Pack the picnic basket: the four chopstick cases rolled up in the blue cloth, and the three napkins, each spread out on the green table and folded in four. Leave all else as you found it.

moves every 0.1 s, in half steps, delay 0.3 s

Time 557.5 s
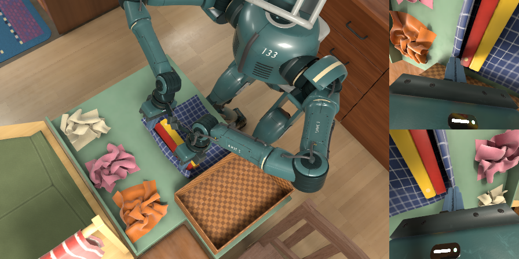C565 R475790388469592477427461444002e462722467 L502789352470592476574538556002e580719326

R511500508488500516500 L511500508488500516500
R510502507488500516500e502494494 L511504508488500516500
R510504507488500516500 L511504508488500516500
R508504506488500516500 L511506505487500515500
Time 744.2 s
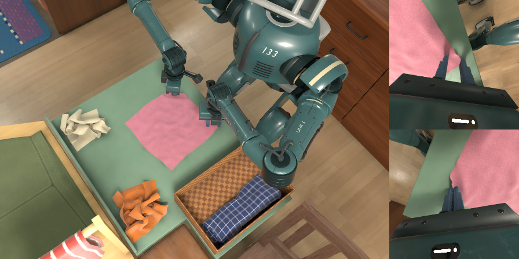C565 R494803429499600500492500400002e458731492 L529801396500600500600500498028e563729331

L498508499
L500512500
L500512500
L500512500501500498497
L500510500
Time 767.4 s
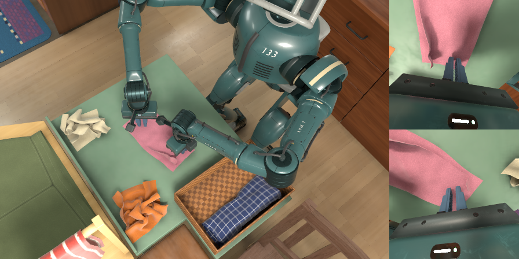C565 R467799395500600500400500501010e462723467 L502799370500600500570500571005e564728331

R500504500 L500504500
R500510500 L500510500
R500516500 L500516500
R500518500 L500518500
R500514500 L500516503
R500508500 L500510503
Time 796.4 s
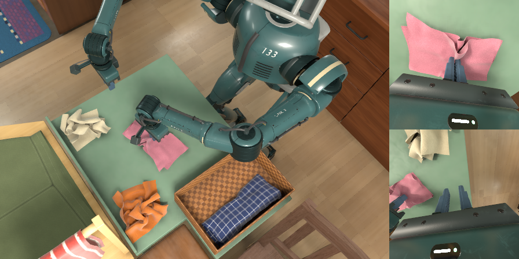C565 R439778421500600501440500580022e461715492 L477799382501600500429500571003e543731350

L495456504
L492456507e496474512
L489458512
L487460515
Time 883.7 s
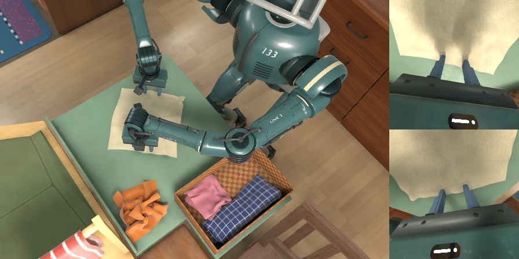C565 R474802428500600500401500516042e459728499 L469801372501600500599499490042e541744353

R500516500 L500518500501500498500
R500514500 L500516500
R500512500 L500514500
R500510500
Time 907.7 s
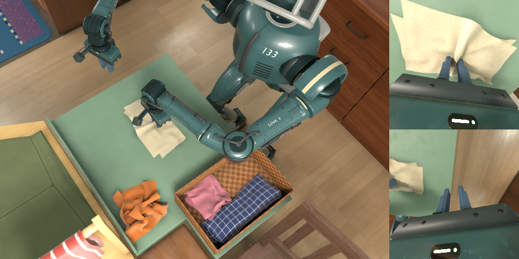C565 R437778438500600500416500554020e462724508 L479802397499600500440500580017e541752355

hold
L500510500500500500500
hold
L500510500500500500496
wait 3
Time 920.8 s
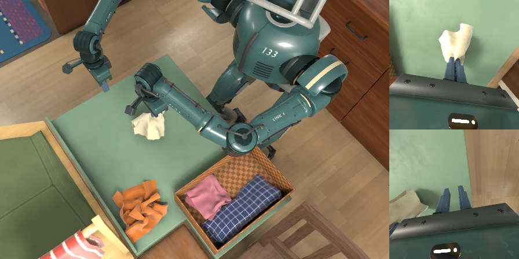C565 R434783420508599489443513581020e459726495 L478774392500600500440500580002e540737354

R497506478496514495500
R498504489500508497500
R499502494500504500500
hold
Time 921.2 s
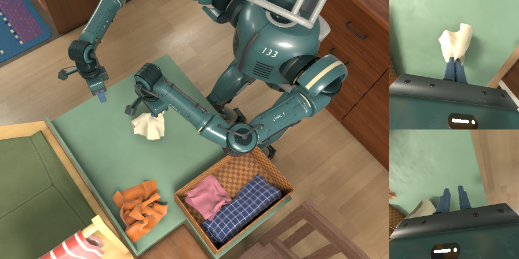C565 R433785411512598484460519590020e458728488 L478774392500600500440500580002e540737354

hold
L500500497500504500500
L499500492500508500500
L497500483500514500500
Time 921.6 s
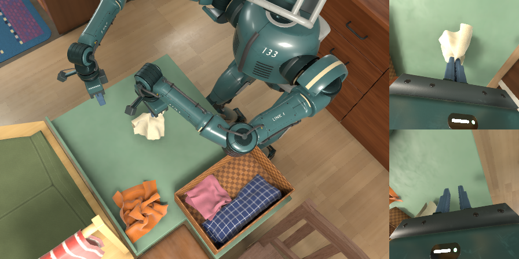C565 R433786410512598484464520591020e458728486 L478774392500600500440500580002e540737354

L497500478500520500500
L495498474500526500500
L494498471500530500500
L495500469500532500500
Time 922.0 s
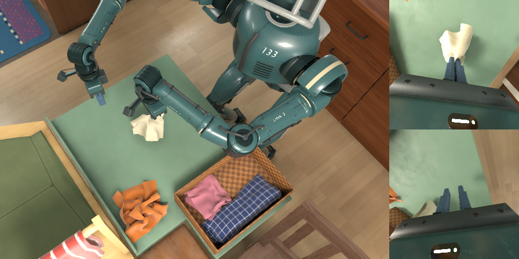C565 R433786410512598484463520591020e458728487 L477774389500600500446500584002e540737353

L495500469500532500500
L494500471499532502500
L493500472499532502500
L495500474500532500500
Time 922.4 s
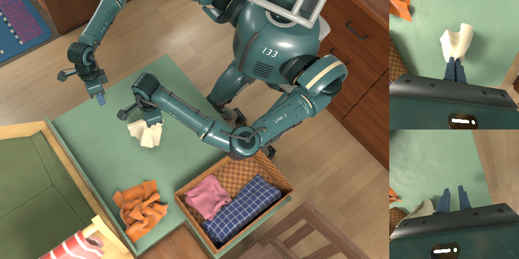C565 R433786410512598484463520591020e458728487 L476773383500600500467500594002e542737351

L496500475500532500500
L495500476500532500500
L495500476500532500500
L495500476500532500500
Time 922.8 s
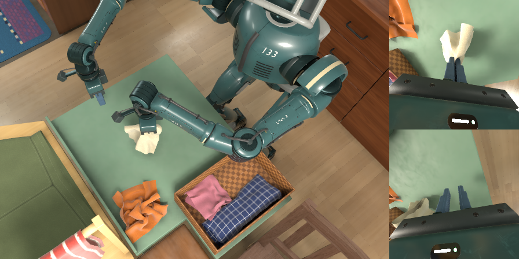C565 R433786410512598484463520591020e458728487 L475773378500600500487500599002e543736350

L494500478500530500500
L495500479500530500500
L494500481499532502500
L494500481499532502500
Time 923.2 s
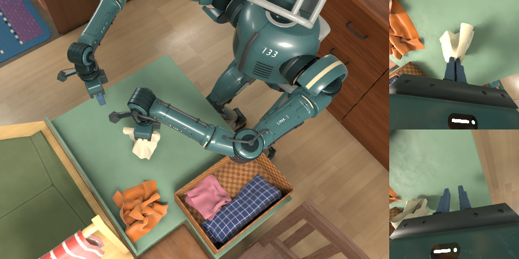C565 R433786410512598484463520591020e458728487 L474773372500600500514500599002e543736349

L495500484500532500500
L496500485500532500500e501490498
L497500488500532500500
L497500488500532500500
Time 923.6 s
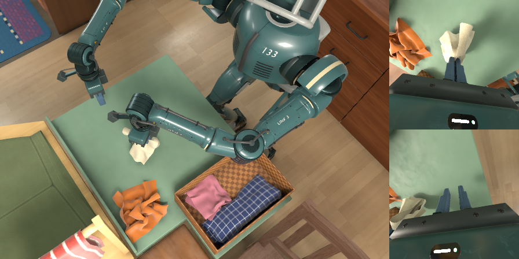C565 R433786410512598484463520591020e458728487 L473773368499600500537500593002e544736348

L497500490500532500500
L498500493499532502500
L498500496499530502500
L500508500500528500500
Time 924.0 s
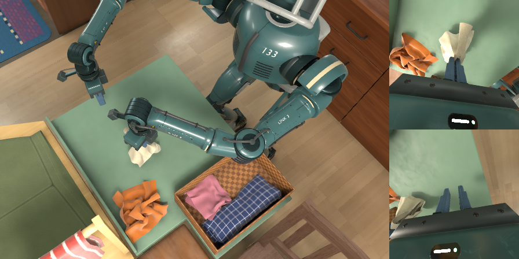C565 R433786410512598484463520591020e458728487 L472773365500600500558500581002e544735348

L499520504500526500500
L498530509500520500500
L501534513500512500500
L503530522
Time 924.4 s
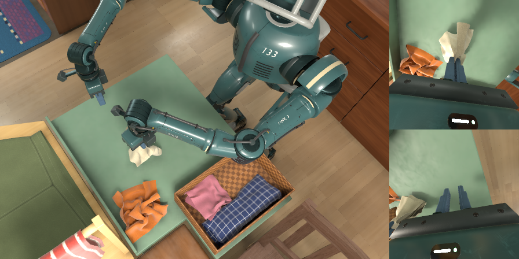C565 R433786410512598484463520591020e458728487 L472775364499600500575500566002e544735348

L506522529
L507516535
L507512538
L510508537
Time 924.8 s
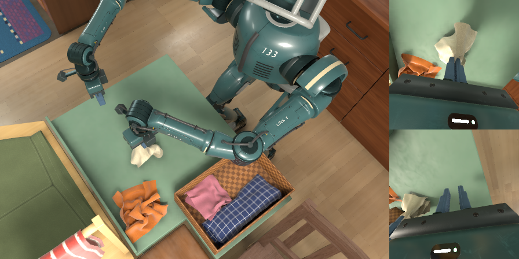C565 R433786410512598484463520591020e458728487 L472781368499600500580501560002e544739348

L512506538
L511504533
L509502529501502498500e498494503
L505500521e496496505
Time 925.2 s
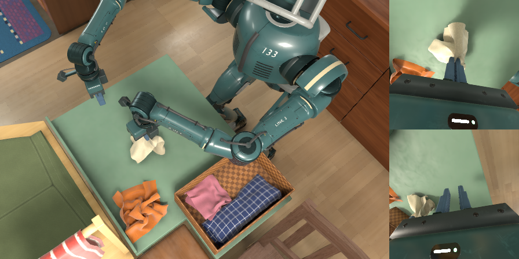C565 R433786410512598484463520591020e458728487 L474784376499600500580501561002e543741349

L503500512e498502503
hold
L502500501
hold
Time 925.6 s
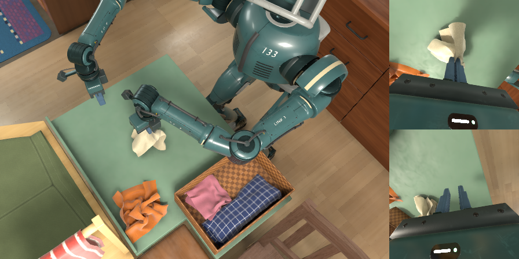C565 R433785410512598484463520591020e458728487 L475784381500600500580500560002e543741350

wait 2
L503502502499500502500
L505504506498500503500
L511506513496500505500
L517506517495500506500
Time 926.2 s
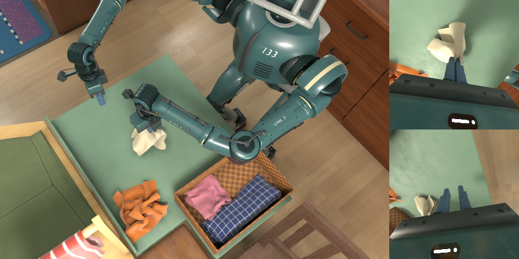C565 R433786410512598484463520591020e458728487 L476784382500600500580500560002e543741350

L522510521494500508500
L525512523493500510500
L527512525493500510500
L525514523492500511500
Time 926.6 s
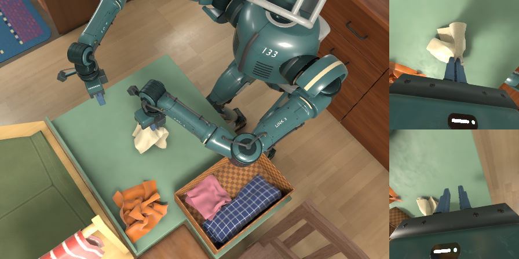C565 R433786410512598484463520591020e458728487 L479785385495600497580506560002e544742348

L526516522491500513500
L526516522491500513500e506498492
Re501494498 L525516521491500513500e508502493
L524518518489500515500e506508495
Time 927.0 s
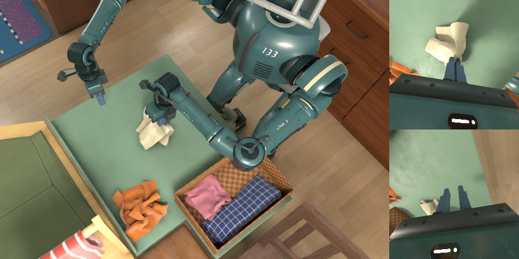C565 R433786410512598484463520591020e458728487 L483788389488599491579515560002e546744346

L524520518488500516500e503508500
L523520519489500515500e499506502
L523518519489500515500
L524518518489500515500
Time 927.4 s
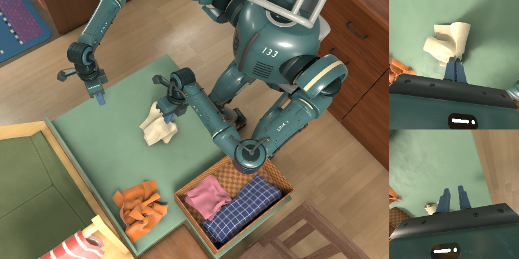C565 R433785410512598483463520591020e458727486 L489792394476595482576530558002e548745345

L526520519489500515500
L524520518489500515500
L521518515491500513500
L518516513492500511500
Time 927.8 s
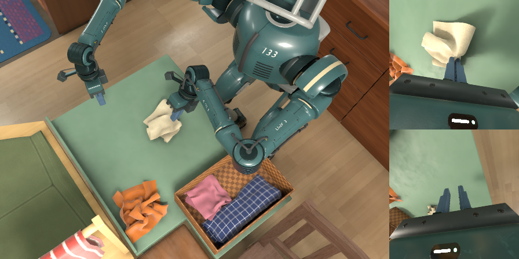C565 R433786410512598484463520591020e458728486 L494796398465590474572543555002e547746345

L515512511494500508500
L508508506495500504500
hold
L502504501
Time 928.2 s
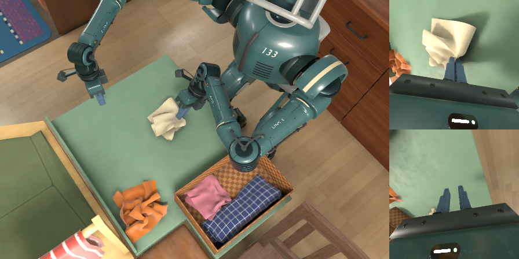C565 R433786410512598484463520591020e458728486 L499800402457584468567554551002e545749348

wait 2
R505500496500500500497
R513500492500498500500
R526500485503494502494
R538498478504492505492
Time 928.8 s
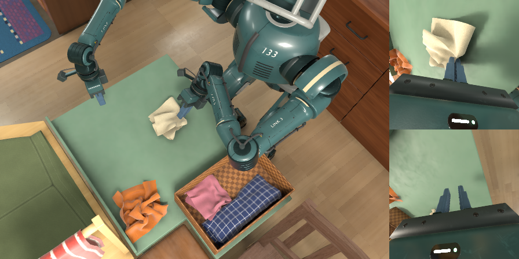C565 R433786410512598484463520591020e458728486 L499800402456583466566556550002e544749349

R549498474504492505500
R555500473504492505500
R556502471506490505500
R556500471506490505491
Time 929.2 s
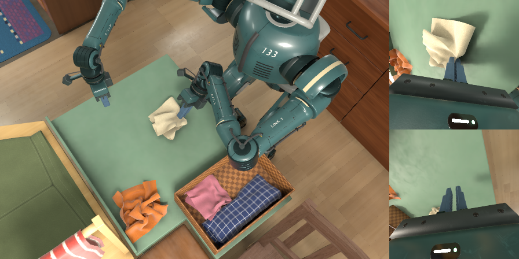C565 R438785407511598485460518590009e458727485 L499800402456583466566556550002e544749349

R557500470505490506500
R556500471504490505500
R556500471505492504500
R558500471505492504500e510486460
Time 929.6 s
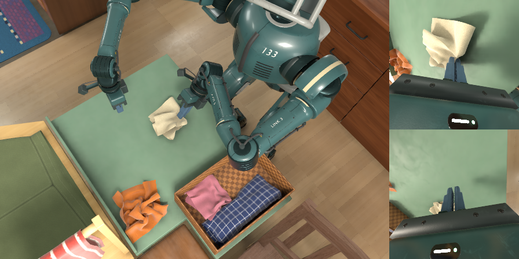C565 R450786401507599490453512588000e459725480 L499800402456583466566556550002e544749349

R557508473505492504500e511486458
R553516475505492504500
R552524473505492504500
R549532477505492504500
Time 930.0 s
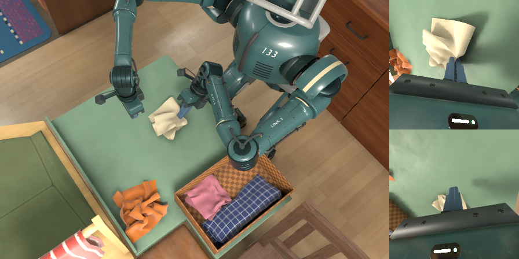C565 R463786395504600494447507585000e461722473 L499800402456583466566556550002e544749349

R544532480503494502500
R535528483503494502500
R525522486
R516514492
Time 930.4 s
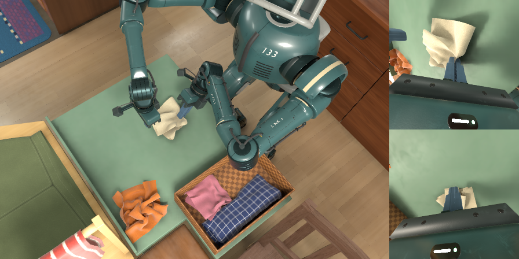C565 R474791390501600498442502581000e463722464 L499800402456583466566556550002e544749349

hold
hold
R500500500
hold
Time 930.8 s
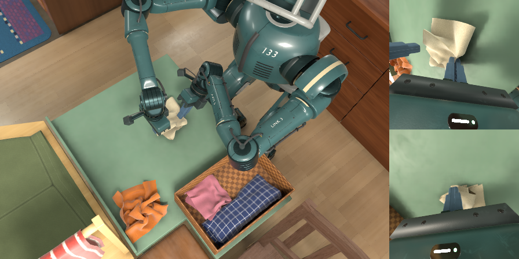C565 R480795387500600500440500580000e465724459 L499800402456583466566556550002e544749349

R500502500
R500510500
R502520501
R500524503
R502524504
R502524501
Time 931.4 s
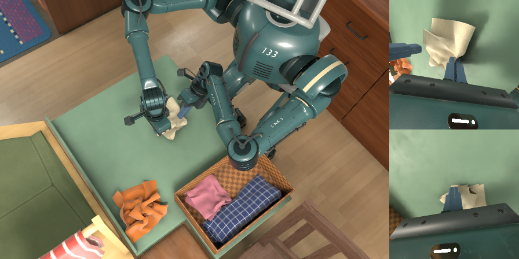C565 R480796387500600500440500580000e465724459 L499800402456583466566556550002e544749349

R502522501
R502516501
R500510503
hold
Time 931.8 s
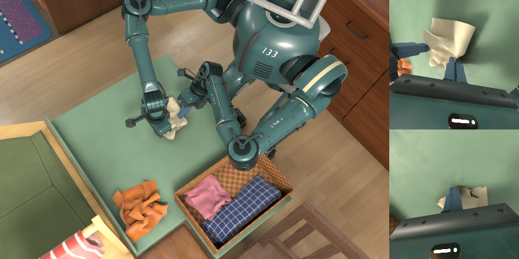C565 R481802387500600500440500580000e464727458 L499800402456583466566556550002e544749349

R502506501
hold
R502504501
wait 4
R503504500
R505504496
R509504492
R508504489
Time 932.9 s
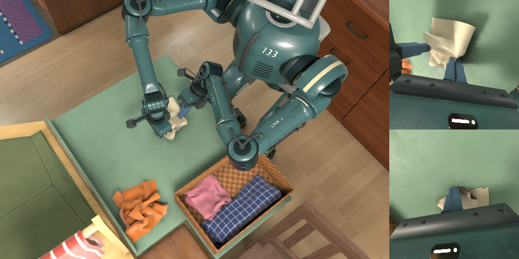C565 R481802387500600499440500580000e464727458 L499800402456583466566556550002e544749349

R508504489
R511504488
R511504488
R509504487
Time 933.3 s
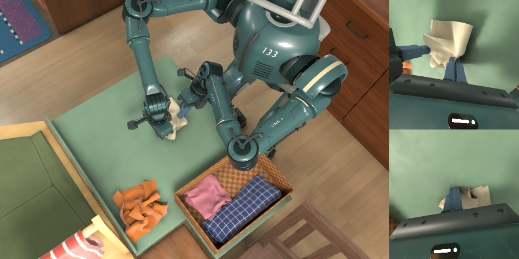C565 R482802386500600500440500580000e465728457 L499800402456583466566556550002e544749349

R509504487
R511504488
R511504488
R508502489
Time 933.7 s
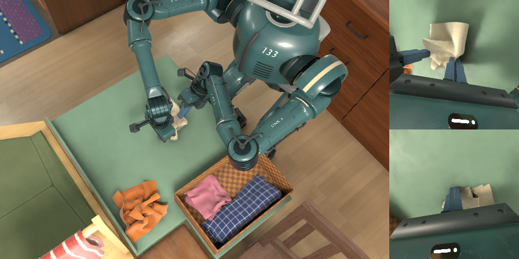C565 R484802384500600500440500580000e466728454 L499800402456583466566556550002e544749349

R508504489
R506504492
hold
hold
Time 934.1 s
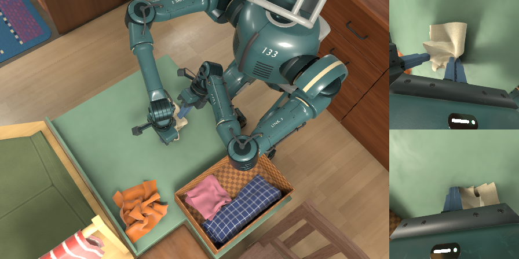C565 R486802381500600500440500580000e467728452 L499800402456583466566556550002e544749349

R501504498
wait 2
R501500498
R501494498
R501484498
R498474499
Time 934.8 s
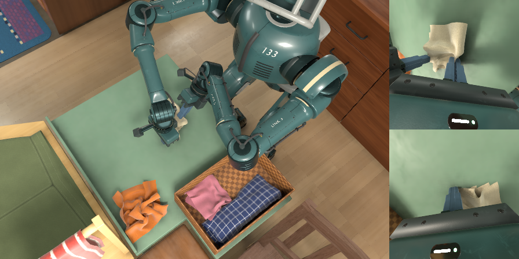C565 R487802380500600500440500580000e468728450 L499800402456583466566556550002e544749349

R496468499
R494466501
R488468503
R481472506
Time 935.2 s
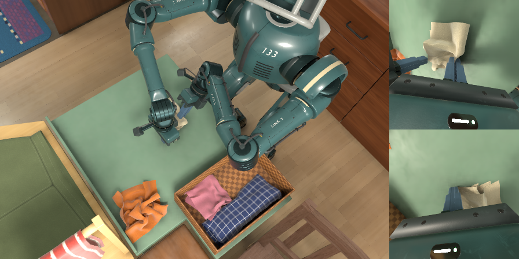C565 R487799380500600500440500580000e468727451 L499800402456583466566556550002e544749349

R476476509
R473480513
R473484513
R476488512
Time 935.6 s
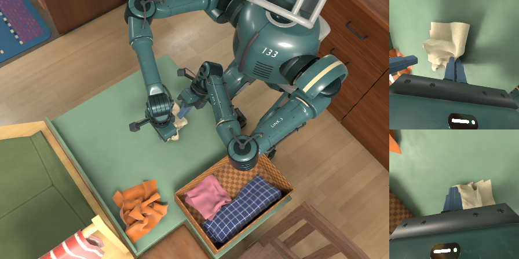C565 R484792381500600500440500580000e468724453 L499800402456583466566556550002e544749349

R484492508
R489496505
hold
hold
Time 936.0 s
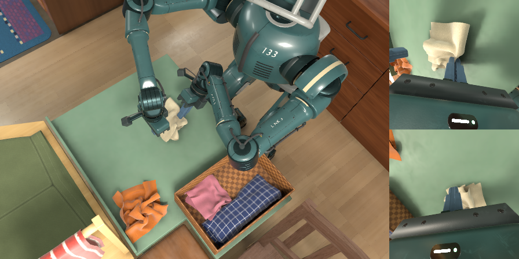C565 R479789383500600499440501580000e466722457 L499800402456583466566556550002e544749349

hold
R502504501
R503508502500500500510
R505516504500500500506
R506522505500500500511
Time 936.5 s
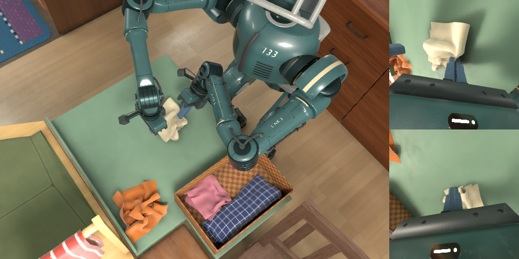C565 R477788384500600500440500580000e466722457 L499800402456583466566556550002e544749349

R509526504
R511528505500500500522
R512528507
R508524506502500501516
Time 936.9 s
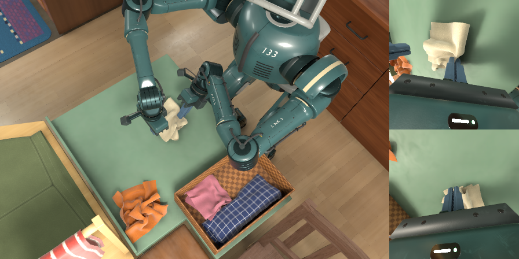C565 R479791385500600500440500580002e465723458 L499800402456583466566556550002e544749349

R505518504
R504512501
hold
hold
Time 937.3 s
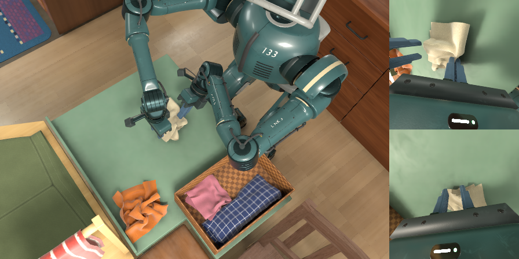C565 R481797386500600500440500580033e465726457 L499800402456583466566556550002e544749349

hold
R499504502
R500512503
R500518503
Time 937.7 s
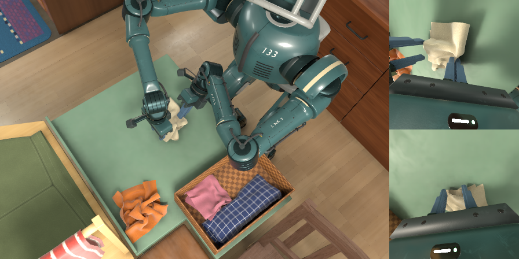C565 R481798386500600500440500580036e465726457 L499800402456583466566556550002e544749349

R500518503
R499518502
R500518500
R500516500
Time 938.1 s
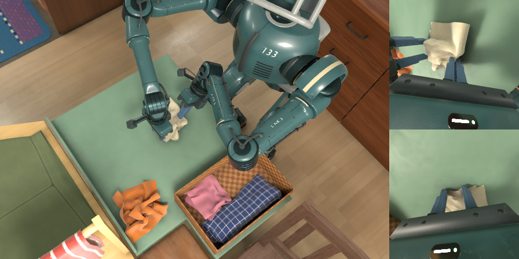C565 R481801386499600500440499580036e465727457 L499800402456583466566556550002e544749349

hold
R499510502
R499508502
hold
R500506500
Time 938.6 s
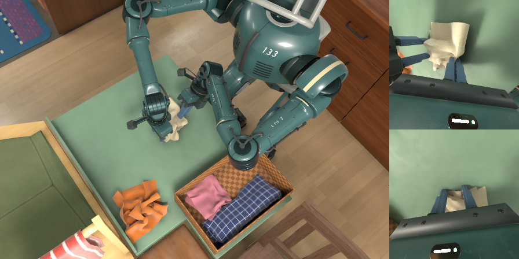C565 R481802387500600500440500580036e465729457 L499800402456583466566556550002e544749349

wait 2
R499506502500498500506
R496506505
R495506506500500500509
R494506505
R494506505502500501506
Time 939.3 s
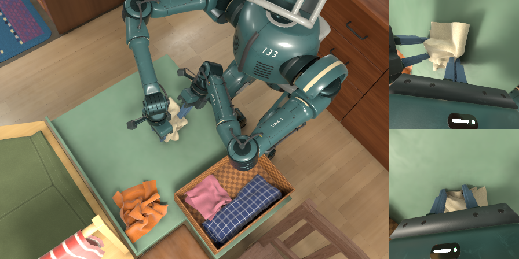C565 R481802387500600500439500579041e465729457 L499800402456583466566556550002e544749349

R492506507
R492506507500500500506
R492506507
R494506505500500500507
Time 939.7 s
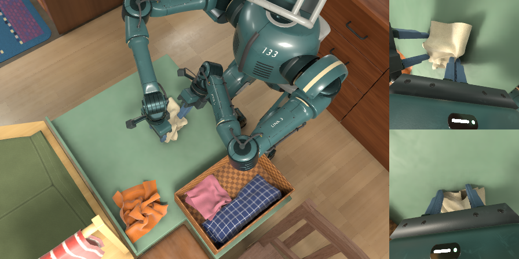C565 R480802388500600500439500579054e464729458 L499800402456583466566556550002e544749349

R492506507
R492506507500500500506
R492506507
R494506505
